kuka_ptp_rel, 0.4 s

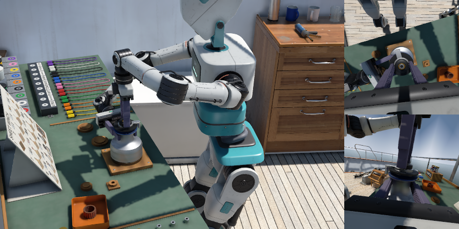R joints 72 14 -100 61 0 64 -113, 436 145 126, -38 92 -2, 92 38 0, 58. L joints 116 35 -102 102 -69 89 -108, 437 141 189, 0 0 -100, -13 99 0, 52. Torso joints 363. Base. Camera 459 1716 1116, -11 -86 -50, -99 12 2

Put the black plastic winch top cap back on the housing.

R: PTP_REL {A1 0.01, A2 -0.16, A3 0.04, A4 -0.20, A5 -0.03, A6 0.04, A7 0.09}
R: GRIP(80.1)
L: PTP_REL {A1 -0.01, A2 -0.02, A3 0.03, A4 -0.07, A5 0.02, A6 0.03, A7 -0.03}
L: GRIP(70.5)
